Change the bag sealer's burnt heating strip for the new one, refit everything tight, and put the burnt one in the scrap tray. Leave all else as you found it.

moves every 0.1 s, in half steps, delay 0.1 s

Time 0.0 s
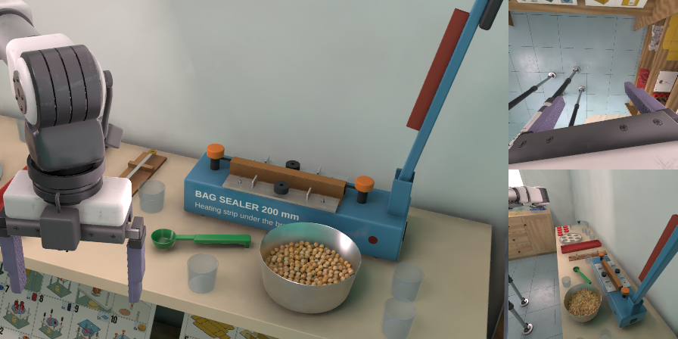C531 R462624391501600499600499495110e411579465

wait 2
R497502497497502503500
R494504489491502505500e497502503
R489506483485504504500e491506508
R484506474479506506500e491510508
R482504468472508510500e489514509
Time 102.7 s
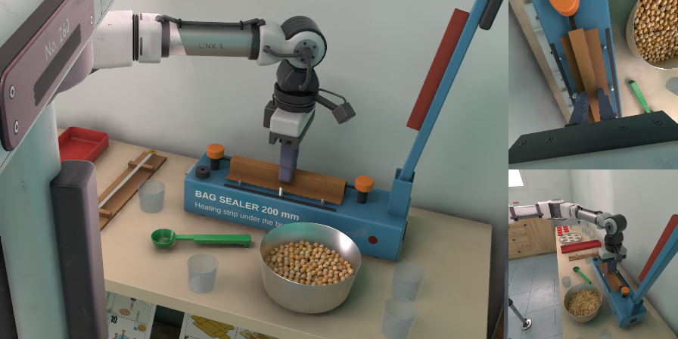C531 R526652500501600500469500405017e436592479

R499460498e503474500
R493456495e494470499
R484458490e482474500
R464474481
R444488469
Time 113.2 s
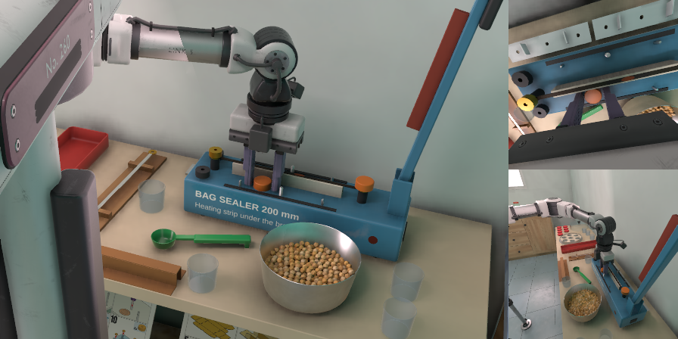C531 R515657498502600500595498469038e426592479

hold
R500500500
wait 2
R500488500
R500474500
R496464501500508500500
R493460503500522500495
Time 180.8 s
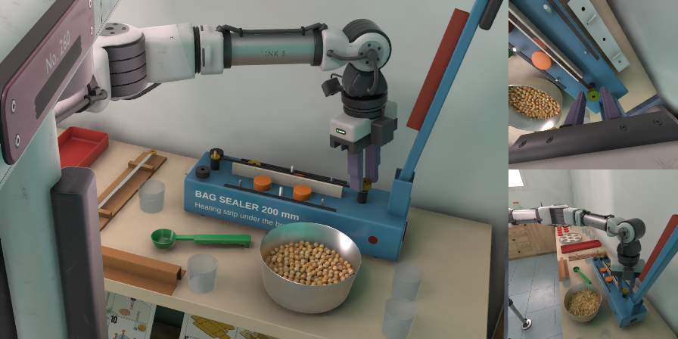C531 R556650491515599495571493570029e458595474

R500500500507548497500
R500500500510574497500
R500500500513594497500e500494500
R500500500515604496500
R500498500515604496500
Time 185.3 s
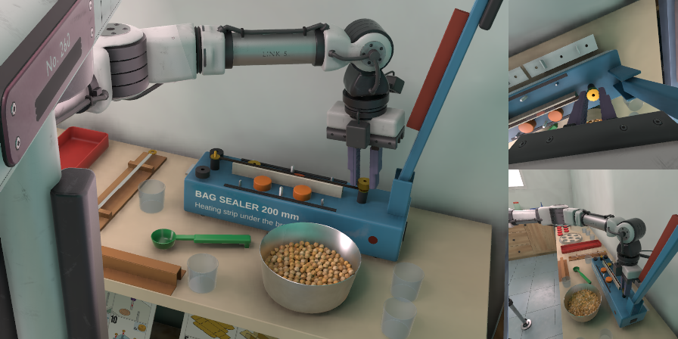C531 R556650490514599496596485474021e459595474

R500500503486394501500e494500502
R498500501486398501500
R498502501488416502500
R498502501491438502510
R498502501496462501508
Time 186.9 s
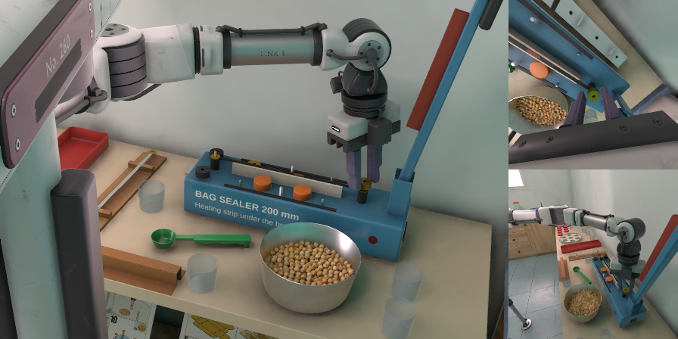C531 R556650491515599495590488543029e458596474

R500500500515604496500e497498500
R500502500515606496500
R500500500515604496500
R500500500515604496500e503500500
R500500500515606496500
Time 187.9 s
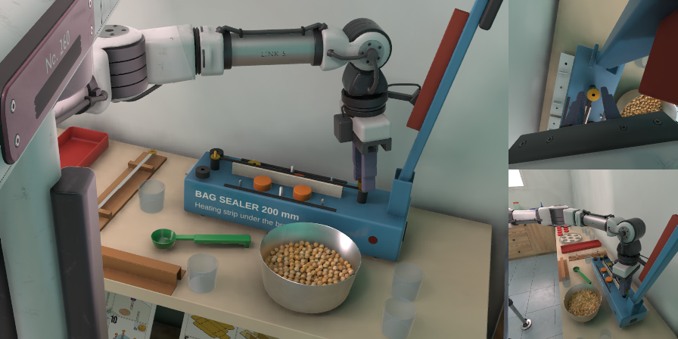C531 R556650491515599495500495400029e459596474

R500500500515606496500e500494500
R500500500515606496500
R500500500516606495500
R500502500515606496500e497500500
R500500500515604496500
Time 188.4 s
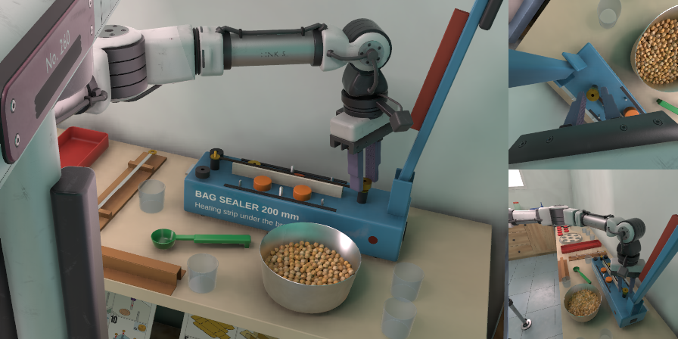C531 R556650490515599495422509438029e458596474

R500498500515604496500
R500500500515606496500e503498500
R501500502515602496500
R500500500512584496500
R500502500509560498481
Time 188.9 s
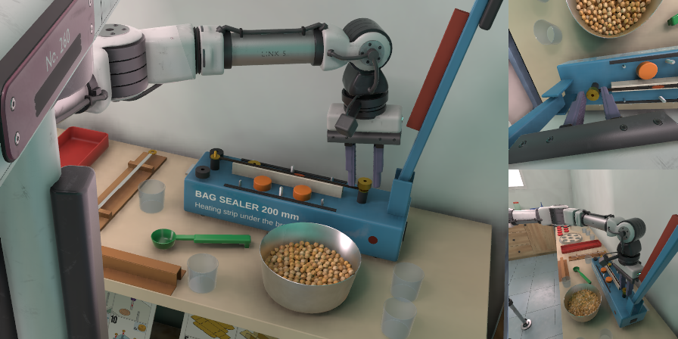C531 R556650490515599495408516536029e458596474

R500500500506536498500
R500500500502516499500
R498500501498486501500e503492500
R500500500494456502500
R500500500490428503500
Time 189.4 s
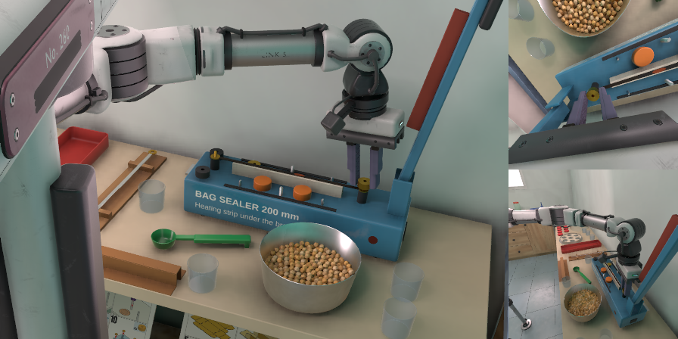C531 R556650491515599496409515538022e459596474

R500500500487406503500e498498501
R500500500486396501500
R500500500484394503500
R500500500485394504500e499496498
R500500500485394504500
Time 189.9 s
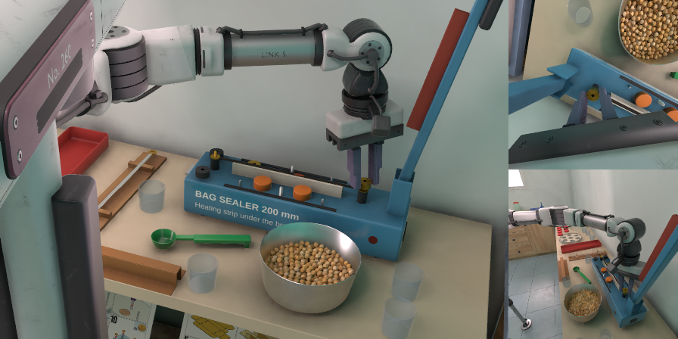C531 R556650491515599496416510446022e459596474

R500500500485394504500e497498500
R500500500485394504500
R500500500485396504500e500500500
R500500500485396504500
R500500500484394503500e498494501
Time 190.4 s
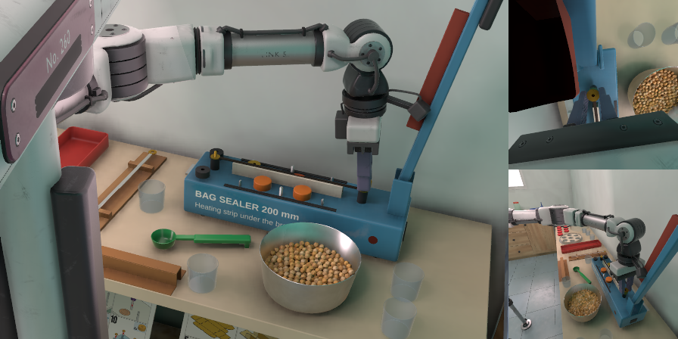C531 R556650490515599497499497400021e459596474

R500500500483394504500
R498500501483394504500
R500500500484394503500
R500500500483394501500e496502501
R500500500483394501500
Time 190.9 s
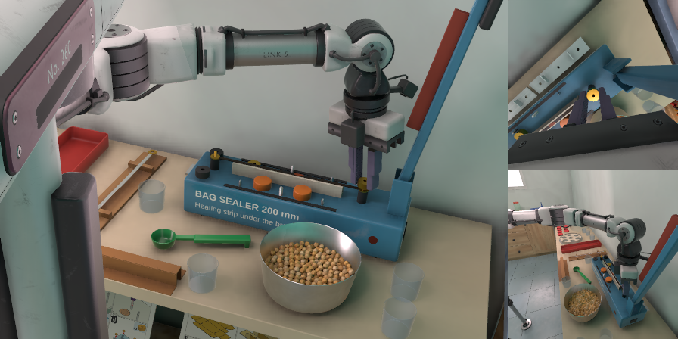C531 R556649490514599496584486447021e459596474

R500500500484394503500e496496501
R500502500485394504500
R500500500485396504500
R500500500485400504500e497498500
R500500500488416502500
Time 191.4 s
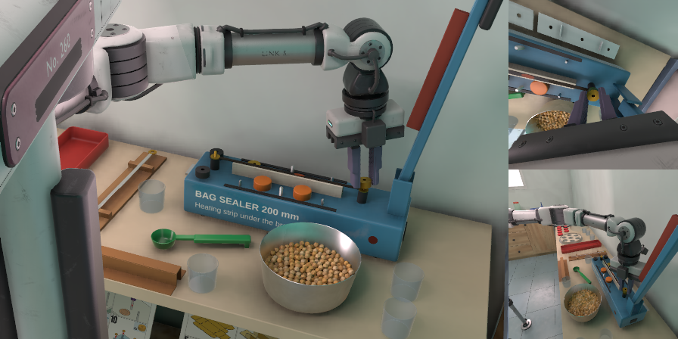C531 R556649490515599495590489542020e459595474

R500500500491438502510
R500500500493462501509
R500500500497480500500
hold
hold
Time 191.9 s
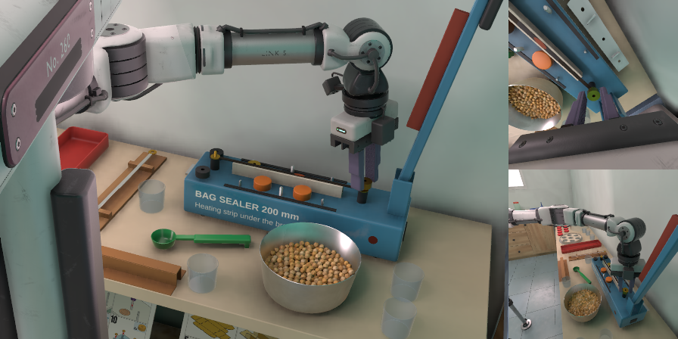C531 R556649490515599496571492570029e458596474

hold
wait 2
R500500500502522499500
R500502500506548498500e500498500
R500502500510574497500
R500500500513594497500
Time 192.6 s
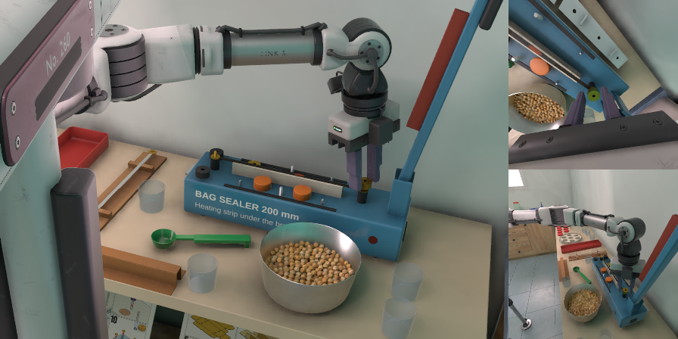C531 R556649491515599495586489550029e458596474

R500500500515602496500e503498500
R500498500515604496500
R500500500515606496500
R500502500515606496500e500500500
R500500500515606496500
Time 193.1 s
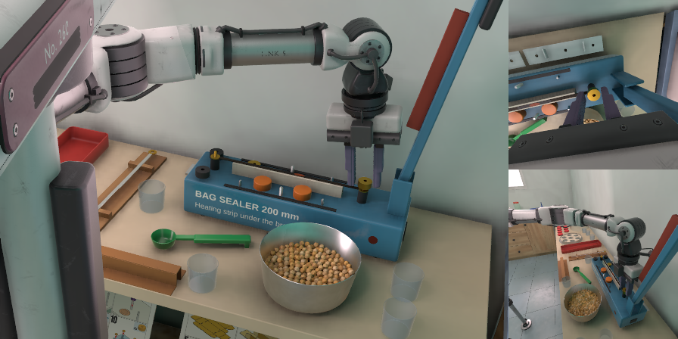C531 R556650490515599495588484456029e459596474

R500498500515606496500e500496500
R500500500515604496500
R500500500515604496500
R500500500515606496500e503496500
R500500500515606496500
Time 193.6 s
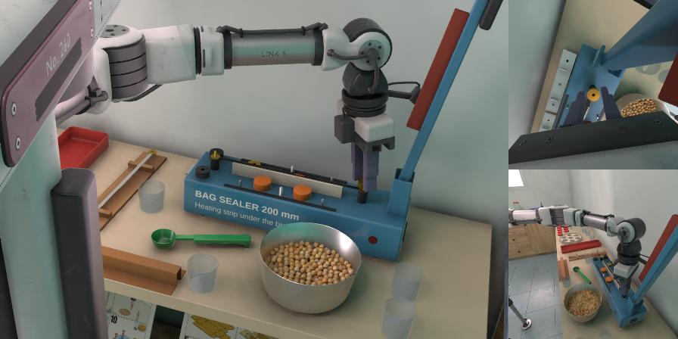C531 R556649490515599495510494401029e459596474

R500500500515606496500
R500502500515606496500e497500500
R500500500516604495500
R500498500516604495500
R500500500515606496500e500500500
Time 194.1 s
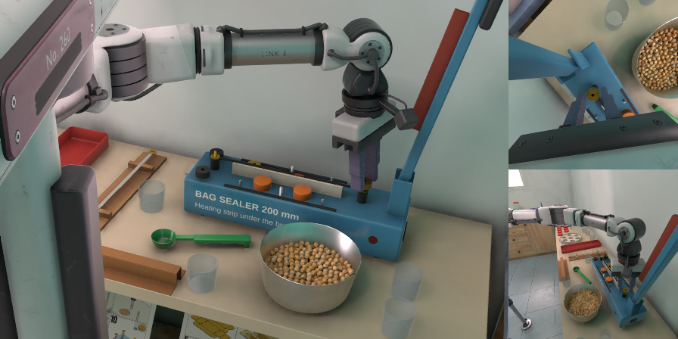C531 R556649490515599496422509438029e458596474

R500500500515606496500
R500500500515606496500e500498500
R500500500515602496500
R500500500513582497500
R500500500509560498471e498496501
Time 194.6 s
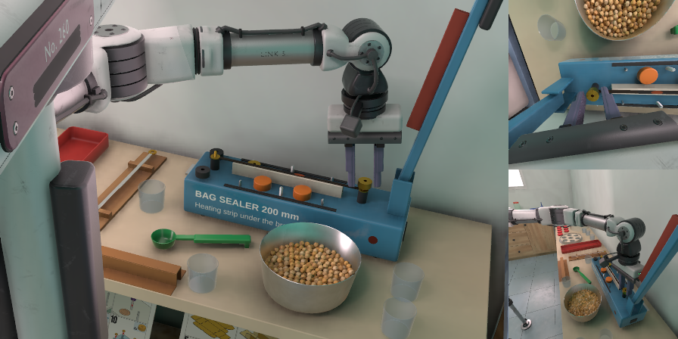C531 R556649490515599496404516523029e458596474

R498500501504538499500
hold
R501498502497476500500
R500502500493440503500
R500502500488412504500e504498499
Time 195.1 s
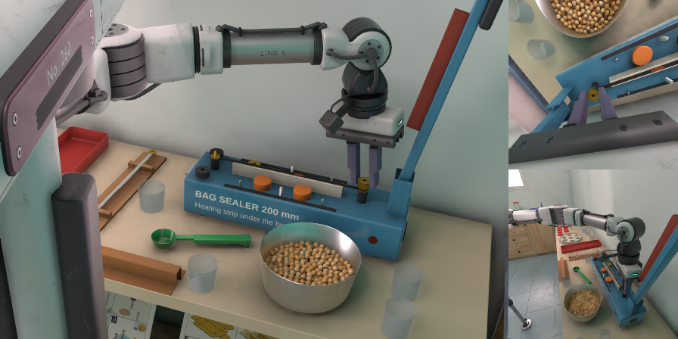C531 R556649491515599496409516539020e458596474

R500502500485398504500
R500502500485392504500e500496500
R500502500485390504500
R500502500485390504500
R500502500484394503500e498498501
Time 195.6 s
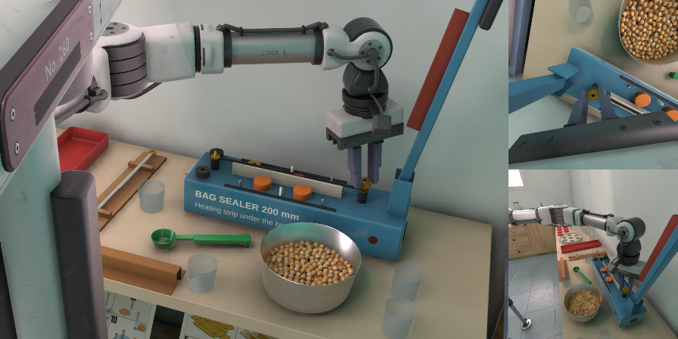C531 R556649491515599496417510445020e459596474

R500502500487406503500
R500502500488422502500
R500498500493456501500
R500494500497486500500
hold
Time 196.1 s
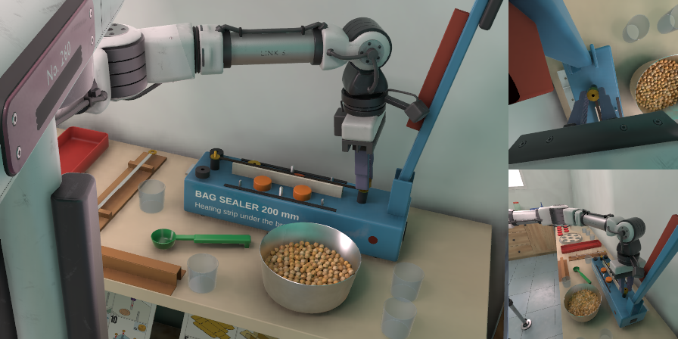C531 R556649491515599496469500405020e458596474

R500494500500500500500
hold
hold
R500496500
R500490500
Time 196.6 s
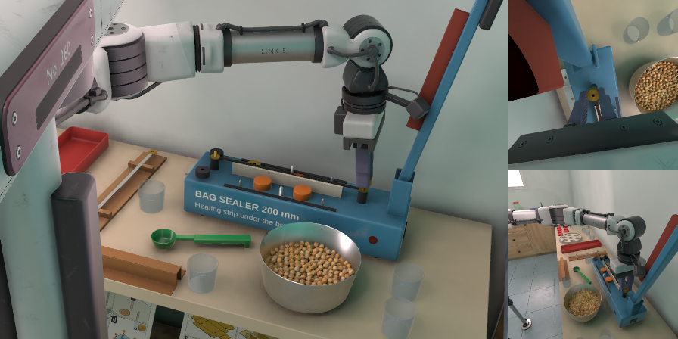C531 R556648491515599496469500405020e458595474

R500486500
R500482500500498500500
R497478503500490500500
R491478505500480503500
R477488513498454504500
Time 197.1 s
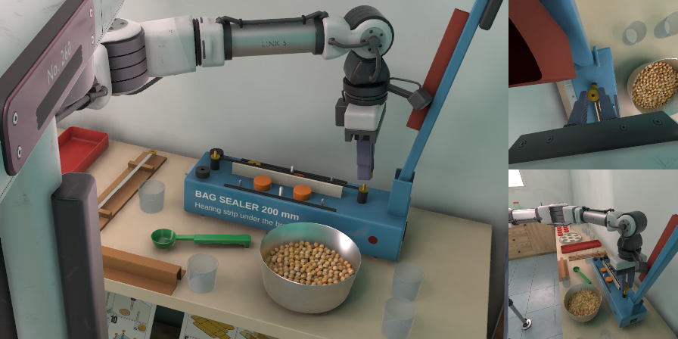C531 R555643491515599496474500403020e458593474

R468500521499428506500e472492507
R459512526499412506500e469490510
R457516527500406503500e466492509
R456518528501404502500
R456518528503402500500
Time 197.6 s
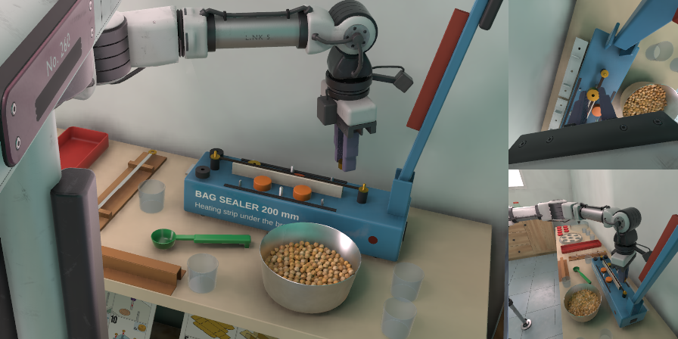C531 R545645497510599505546499411020e450592477

R457520527503404497500
R459526523503414497500e468504505
R470532517503438497500
R485534510503464497500
R495532504
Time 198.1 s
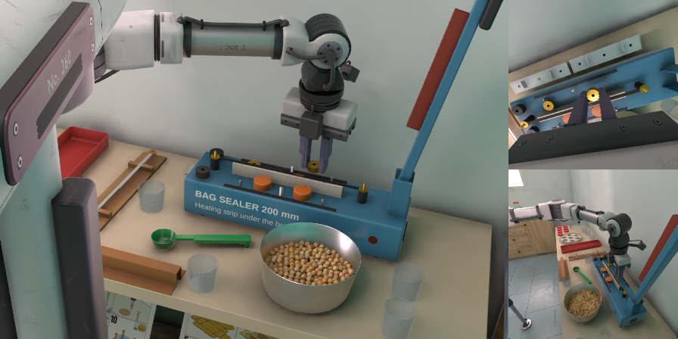C531 R536652503506599513594499465020e443594478

R500524500500496500500
R500512500
hold
hold
R500504500500500500510
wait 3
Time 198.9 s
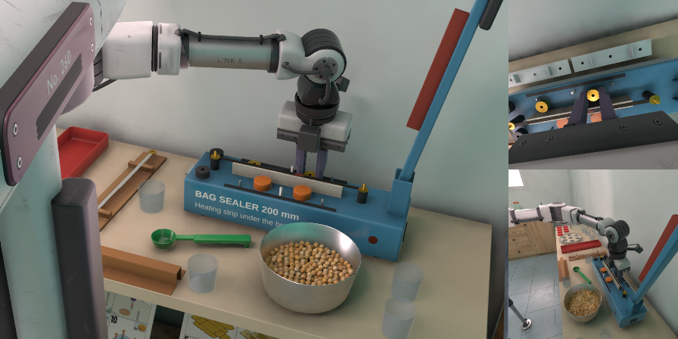C531 R535656503506599513595499470020e443596478

hold
hold
hold
hold
R499486498
R499472496500504500500
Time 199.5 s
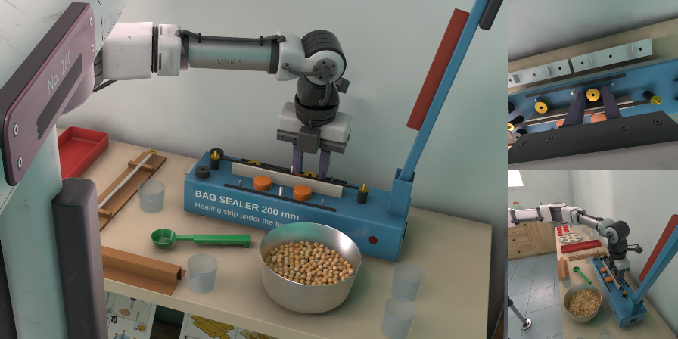C531 R535656503505599513595499469030e443596478

R495458494498520501500
R488452492498540507479
R484456493496566511500e490476500
R479466494494588512500e487476500
R478478495494598512500e487484500
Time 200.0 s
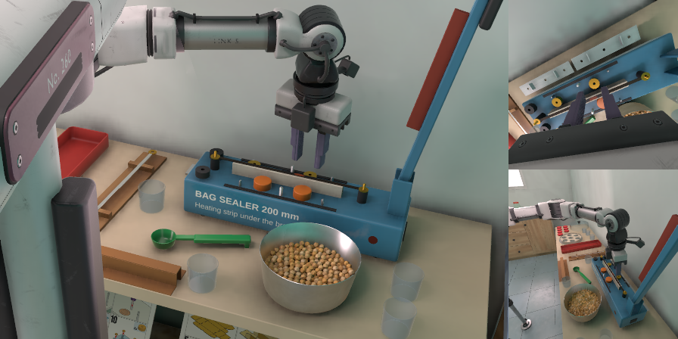C531 R533645502505599510576503435026e440590478

R478486495493600511500e487494500
R479488496493602508500e488496502
R479494496495598507500e490506503
R482506497494586505500e488510502
R487518497495568504500e490510500
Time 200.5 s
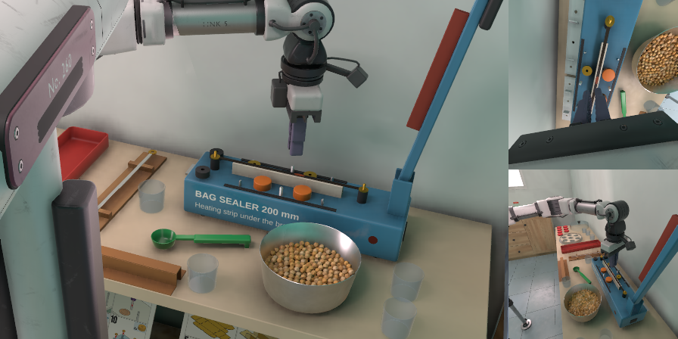C531 R527642500502600502494503400009e437590479

R492526499497538503500
R497524500498514501500
R500516500
hold
hold
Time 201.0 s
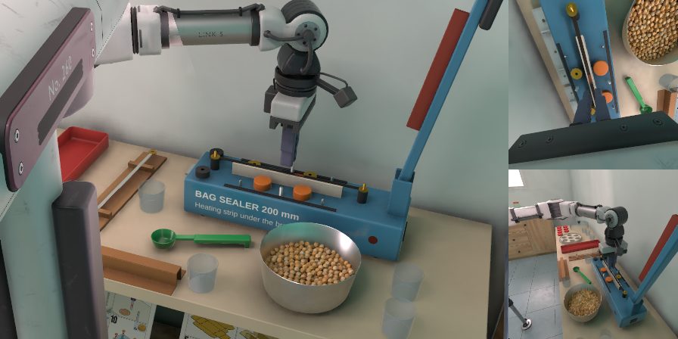C531 R525647500501600500469500405009e436593479

hold
hold
R501510502e497494500
R501520502e497502500
R501524502
R500524500
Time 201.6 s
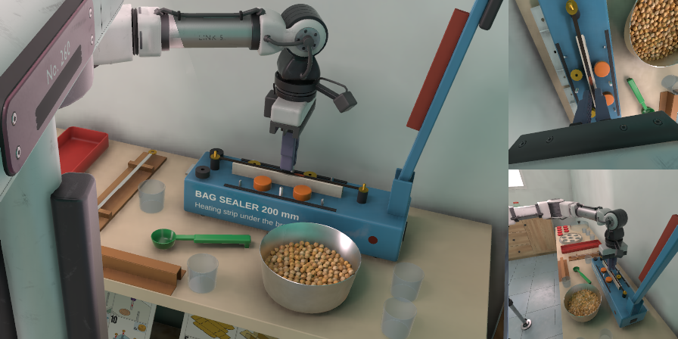C531 R525651500501600500469500405009e437593479

R500514500
R500508500
hold
hold
R500504500500500500491
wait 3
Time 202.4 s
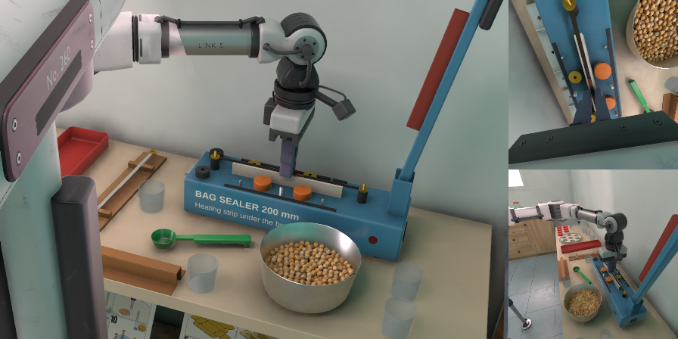C531 R525652500501600500469501405009e436594479

hold
hold
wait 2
R501494502
R501482502
R500466500
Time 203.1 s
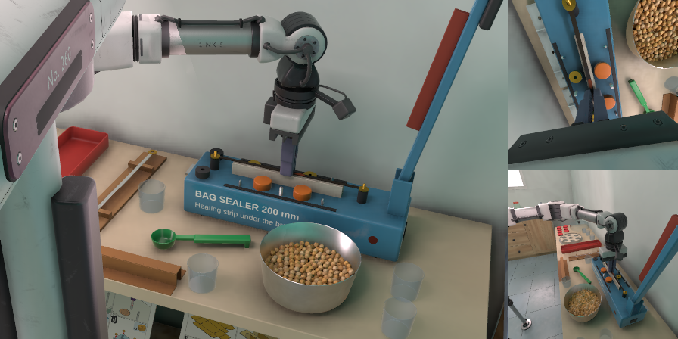C531 R526651501501600500469500405005e437594479

R499460498
R493462501500496500500
R483468504500492500500e479476499
R457480507500482500500
R434494510500472500500
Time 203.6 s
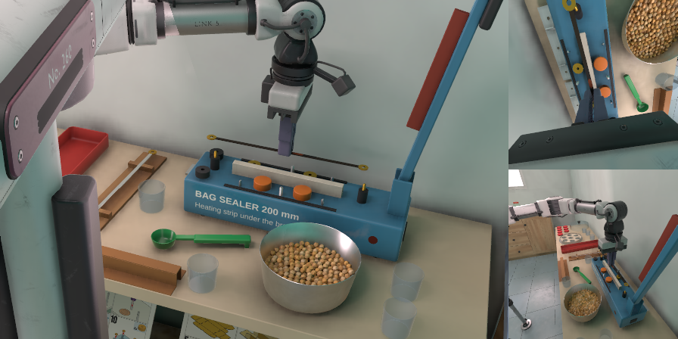C531 R521642501501600501476501403005e432589479

R410502513499460498500
R393504517497452500500e398502492
R383504518498448501500e399498487
R380502517498448501500e398498479
R380504517498448501500e398504472
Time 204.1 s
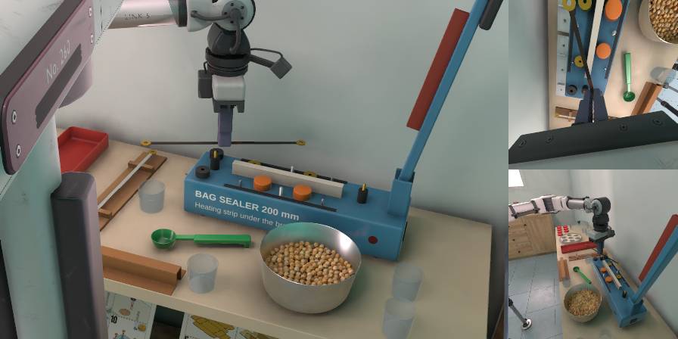C531 R492642506502600500520500402005e405589476

R379504519498448501500e404502467
R380504520498446501500e407504462
R381502519498446501500e411502457
R380504517498448501500e419498455
R380504517498448501500e424498451
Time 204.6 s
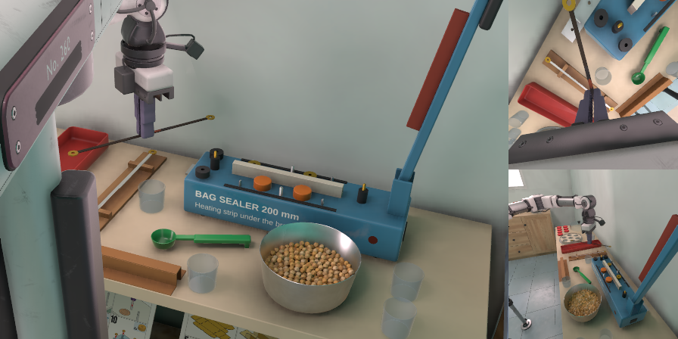C531 R459643511502600500566499424005e380590465

R380502520500446500500e431500450
R381502519500448500500e434504448
R389502515498452501500e447500453
R400506514498456501500e456504458
R425514512500466500500e470504470
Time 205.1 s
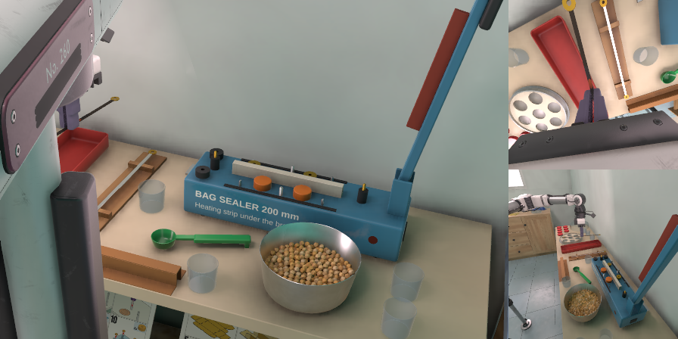C531 R428644516502600500593498463005e364591452

R449520508501478502500e482506481
R473524504500488503500
R488524502
R497518500
hold
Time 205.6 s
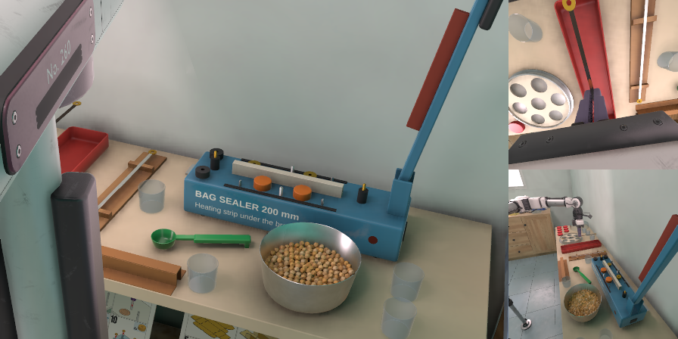C531 R421650518501600500596499474005e361593449

hold
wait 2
R501510502e498496501
R503524503502500499500
R504544502
R504564502
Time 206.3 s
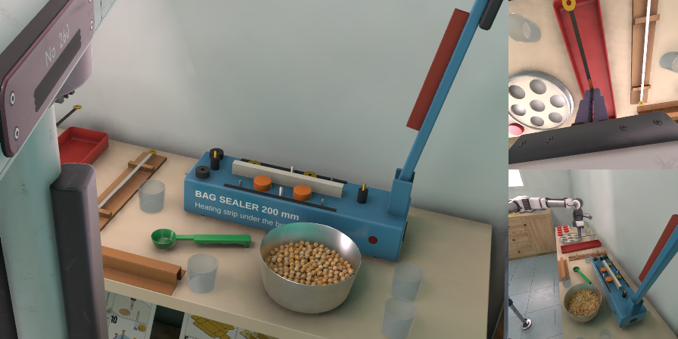C531 R421653518502600500596498473005e361595449

R504572502500502500500
R503574500e503532500
R500560500
R498544501
R498528501
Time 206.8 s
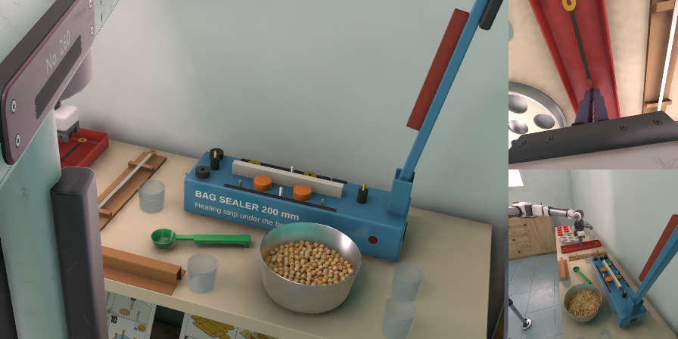C531 R422671518502600500596498473005e362604450

R500518500
R500508500
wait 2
R499506498500500500510
R499506498500500500509
hold
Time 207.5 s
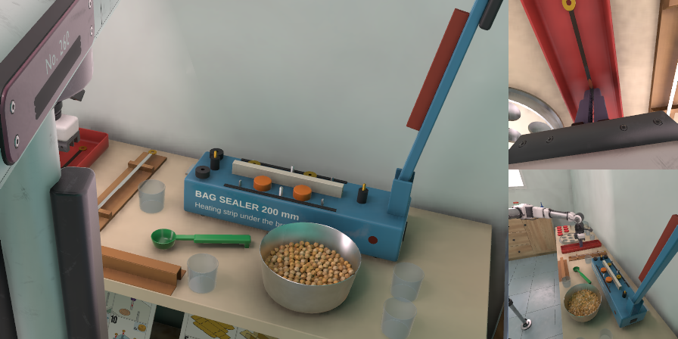C531 R422674519502600501596499473005e362605450

hold
hold
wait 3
R502494499
R502480499
R500452500
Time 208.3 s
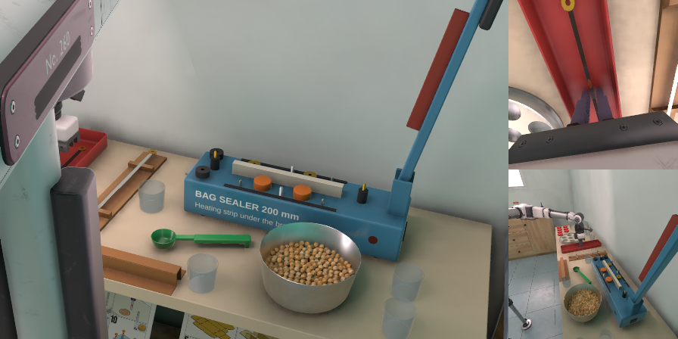C531 R422674518501600501596499473014e362605450

R497430500e492460496
R499422498e496456498
R503426497499500498506e497462500
R514446489
R524466475500502500500
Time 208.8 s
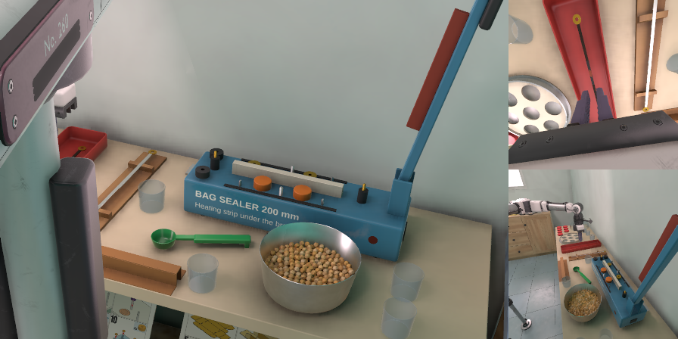C531 R422655518502600501596498473014e361595449

R543480460
R560494444498504501500
R575500434e510494512
R578500431500504500500
R565504440500504500500
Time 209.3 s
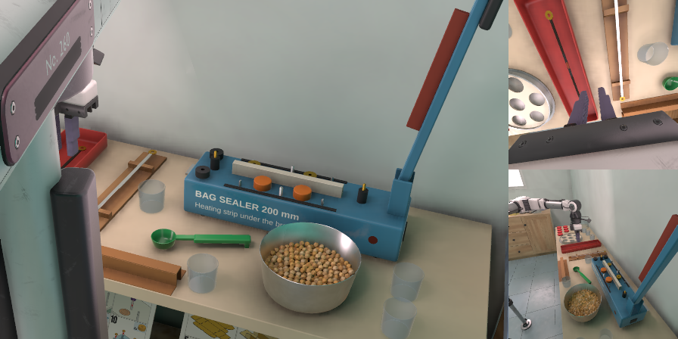C531 R437651504501600500595499470020e363593451

R550512454
R531526472499502498500
R516538485
R505538493
R502530499
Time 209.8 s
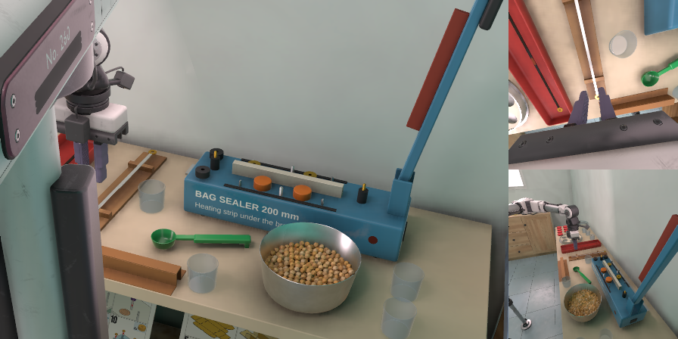C531 R447658494502600500595498468020e365598453

R500516500
hold
hold
hold
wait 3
R503504510e509494508
